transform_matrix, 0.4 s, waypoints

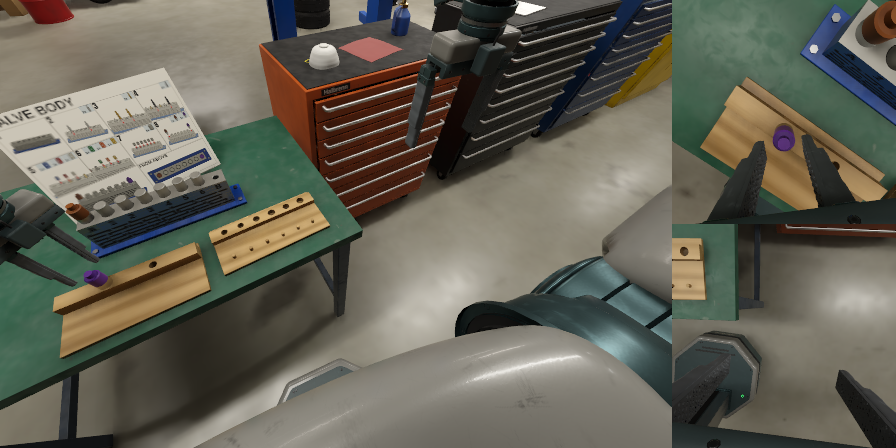R 453 -396 288, 0 0 -100, 0 -100 0, 128. L 542 368 111, 0 0 -100, 77 -64 0, 44. Base. Camera 122 -29 582, 55 -23 -80, -39 -92 0
right matrix: 1.000 0.000 -0.002 0.453 0.000 -1.000 0.001 -0.396 -0.002 -0.001 -1.000 0.288; gripper: 0.128
left matrix: 0.640 0.768 0.000 0.542 0.768 -0.640 0.003 0.368 0.003 -0.002 -1.000 0.111; gripper: 0.044
base: 0.000 0.000 0.000

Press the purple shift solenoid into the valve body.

right matrix: 1.000 0.000 -0.002 0.454 0.000 -1.000 0.002 -0.396 -0.002 -0.002 -1.000 0.287
left matrix: 0.640 0.768 0.000 0.541 0.768 -0.640 0.003 0.368 0.003 -0.002 -1.000 0.069
